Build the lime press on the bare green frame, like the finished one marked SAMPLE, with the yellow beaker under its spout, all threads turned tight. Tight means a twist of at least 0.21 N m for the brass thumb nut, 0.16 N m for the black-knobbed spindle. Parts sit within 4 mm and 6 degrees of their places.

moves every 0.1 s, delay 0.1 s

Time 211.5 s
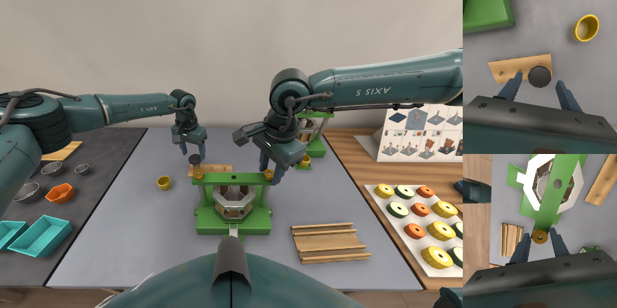C543 R523586316500600500441500581039e594518296 L463612364501600500407500537068e417540307 E500543

R500500500500441500500
R500501500499441500500e502506501
R500500500499441500500
R500500500500442500500
R500500500500441500500
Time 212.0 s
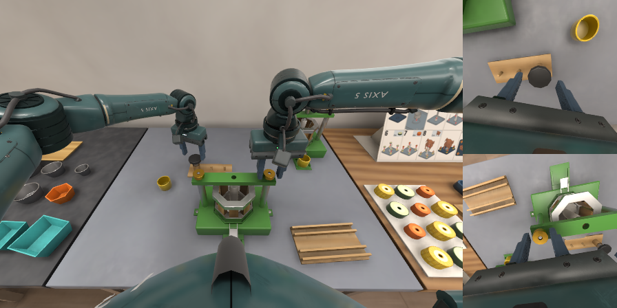C543 R523586316500600499401500485039e595522296 L463612364501600500407500537068e417540307 E500543

R500500500500441500500e501506501
R500500500500454500461
R500500500500478500500
hold
hold
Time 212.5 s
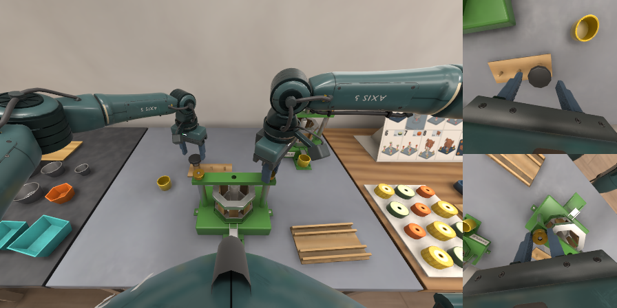C543 R523585316500600499437500422029e595525297 L463612364501600500407500537068e417540307 E500543

hold
R500500501500500500500
R500500501500513500500
R500500501500536500500
R500500501500553500500e498493499
R500500501500558500500
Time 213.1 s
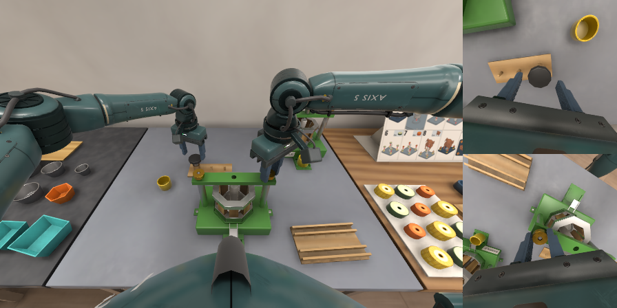C543 R523585316500600499415499448028e595525297 L463612364501600500407500537068e417540307 E500543

R500500501501560500500e499490498
R500500501501560500500
R501500501500560500500
R501500500500559500500e498491498
R501500500500558500500
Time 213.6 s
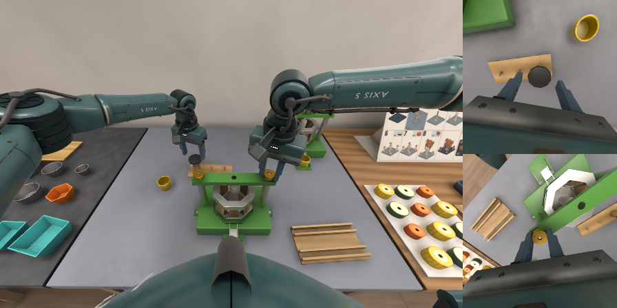C543 R522586316500600500414500552027e595521296 L463612364501600500407500537068e417540307 E500543

R501500500500558500500
R501500500500559500500e497489497
R501500500500559500500
R501500500500559500500
R501500500500559500500e496490498
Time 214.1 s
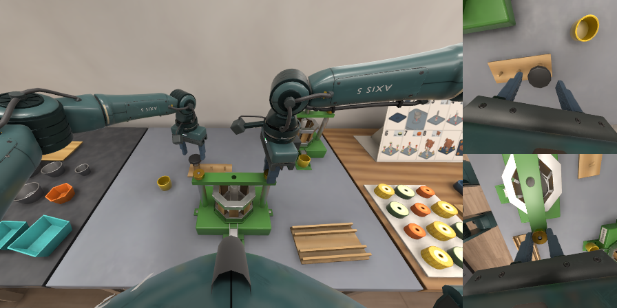C543 R522586316500600500506500600027e593516295 L463612364501600500407500537068e417540307 E500543

R501500500500558500500
R501500500500558500500
R501500500500559500500e495488496
R501500500500559500500
R501500500500559500500
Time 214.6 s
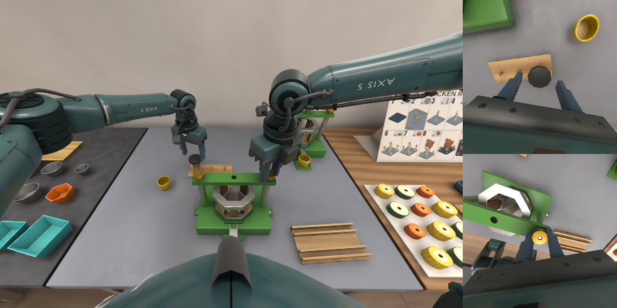C543 R522586316500600500591500541027e591510294 L463612364501600500407500537068e417540307 E500543

R501500500500558500500e494487496
R501500500500558500500
R501500500500559500500
R501500500500559500500e491485495
R501500500500558500500
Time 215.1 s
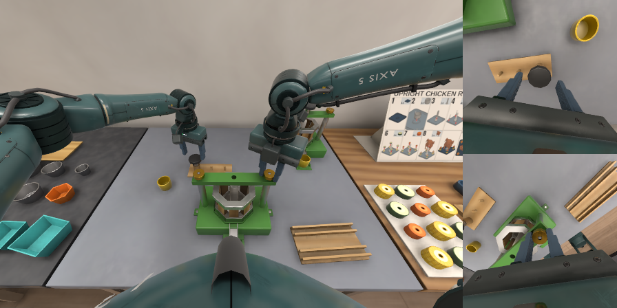C543 R522586316500600500579500439027e588504292 L463612364501600500407500537068e417540307 E500543

R501500500500559500500
R501500500500559500500
R501500500500546500500e489486494
R501500500500523500500
hold
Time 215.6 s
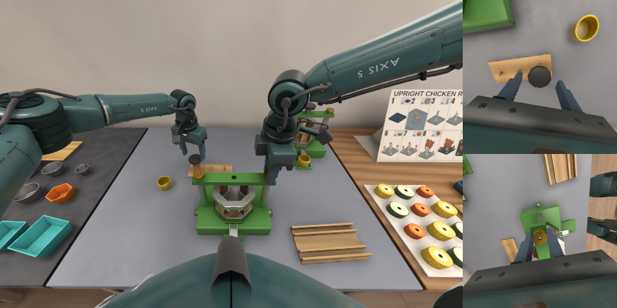C543 R522586316500600500497500400027e583496289 L463612364501600500407500537068e417540307 E500543

hold
R501500500500500500512
hold
hold
hold
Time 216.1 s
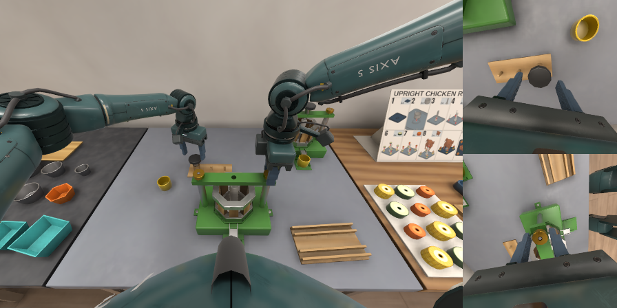C543 R523586316500600500495500400039e583495288 L463612364501600500407500537068e417540307 E500543

R500500500500495500500
R500500500500475500500
R500500500500454500500
R500500500499443500500
R500500500500441500500
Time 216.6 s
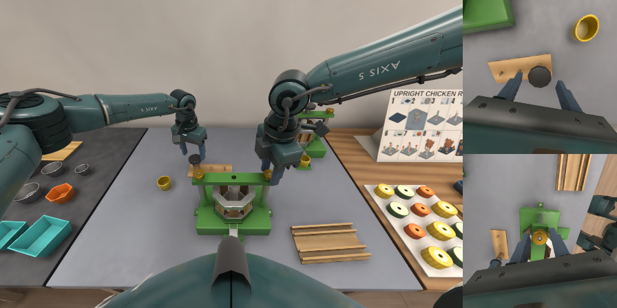C543 R523586316500600500540500408039e585498289 L463612364501600500407500537068e417540307 E500543

R499500500500440500500
R499500500500440500500e506513505
R500500500500441500500
R500500500500441500500
R500501500500441500500
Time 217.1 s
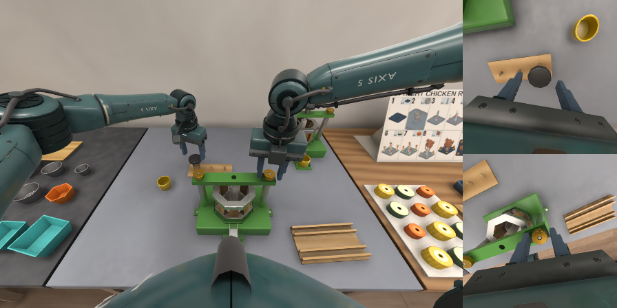C543 R523586316500600500600500494039e589506292 L463612364501600500407500537068e417540307 E500543

R500501500500441501500e506510502
R500500500500441500500
R500500500500441500500
R500500500499441500500
R500500500499440500500e503510503
